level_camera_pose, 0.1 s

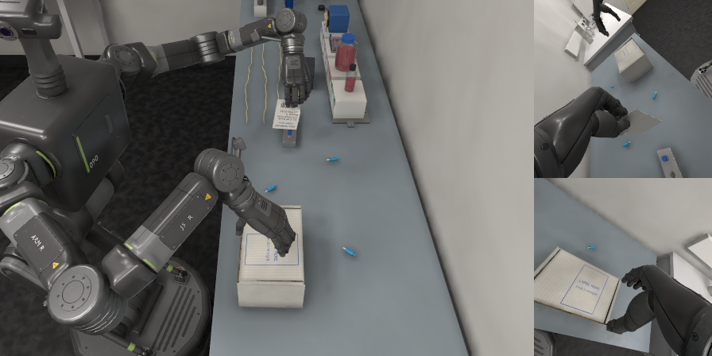R -9 777 577, -15 99 5, 98 16 -15, 80, tips 15 -1 125, 21 94 126, 4 94 126, -13 95 122, -28 96 106. L 70 792 1074, 4 100 -3, -6 4 100, 0, tips 15 -43 124, 21 -53 125, 4 -54 125, -12 -49 120, -28 -50 110. Base. Camera 1018, 0 72 69, 100 0 0
R498694394485599505598516485080t500500500i500500500m500500500r500500500l500500500 L517698519504600497494504600000t500500500i500500500m500500500r500500500l500500500 B500500500

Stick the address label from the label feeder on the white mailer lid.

Rt501500500i500500499 L514699510500600500500500600000t502486495i498510496m501506497r500500501
